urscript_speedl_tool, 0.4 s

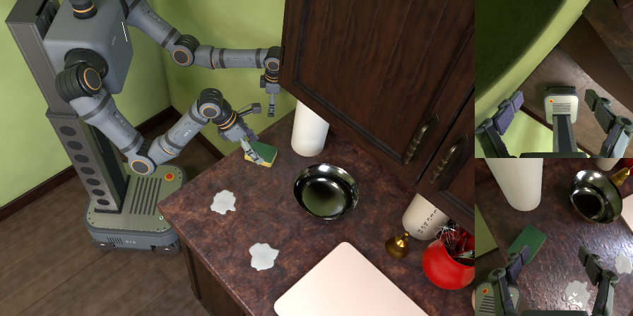R 53 1080 807, 57 81 -8, 14 -19 -97, 89. L 121 1247 1142, 0 100 0, -8 0 -100, 106. Camera 2110, 0 81 58, 100 1 0

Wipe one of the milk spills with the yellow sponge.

speedl(in_tool([-0.020, -0.113, 0.065, -0.04, -0.14, 0.60]), a=5) # right
rq_move(43) # right
speedl(in_tool([0.000, -0.001, 0.000, 0.00, 0.00, 0.00]), a=5) # left
rq_move(0) # left
